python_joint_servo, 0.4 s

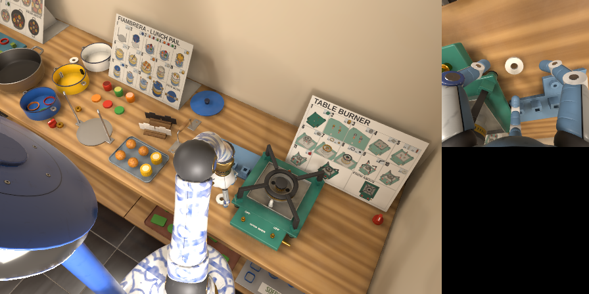R joints -26 28 -8 120 7 33 -34, 431 131 924, 0 1 -100, 68 73 0, 92, tips 0 -56 146, 46 27 147, -46 27 146. Torso joints 585. Base. Camera -102 -197 2079, 49 31 -81, 54 -84 1
arm.servo_j([-0.449, 0.481, -0.134, 2.089, 0.128, 0.578, -0.596])
arm.gripper.move(0.092)
arm.move_thumb(0.000, -0.056, 0.146)
arm.move_index(0.046, 0.027, 0.147)
arm.move_middle(-0.046, 0.027, 0.146)
torso.move(0.585)
base.move(0.000, 0.000, 0.000)

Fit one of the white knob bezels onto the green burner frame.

arm.servo_j([-0.458, 0.501, -0.138, 2.091, 0.125, 0.555, -0.580])
arm.gripper.move(0.079)
arm.move_thumb(0.000, -0.049, 0.146)
arm.move_index(0.040, 0.022, 0.147)
arm.move_middle(-0.040, 0.023, 0.146)
